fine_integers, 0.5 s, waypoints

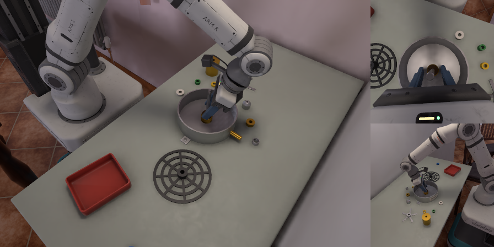R 451 208 54, -37 -21 -91, -48 88 0, 43. Camera 719 -205 604, -40 47 -79, 75 66 1
45078,20819,5425,6770,-26311,1566,4320

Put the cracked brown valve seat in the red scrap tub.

45074,20824,4154,6778,-26305,1527,2220
